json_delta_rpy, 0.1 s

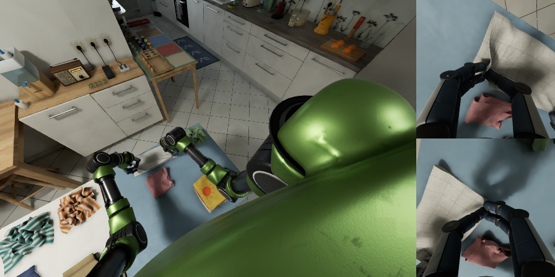R 532 -80 859, 0 0 -100, -77 -63 0, 0, tips 0 -4 142, 12 5 145, -12 4 144. L 572 148 857, 0 -1 -100, 32 -95 0, 0, tips 0 6 142, 12 -7 144, -12 -7 144. Base. Camera 90 -39 1649, 43 -31 -85, -58 -82 0

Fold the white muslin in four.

{"right": {"position": {"x": -0.8, "y": -0.2, "z": -2.1}}, "left": {"position": {"x": -0.5, "y": 0.4, "z": -1.6}, "rotation": {"roll": 0.0, "pitch": 0.0, "yaw": -0.2}}}
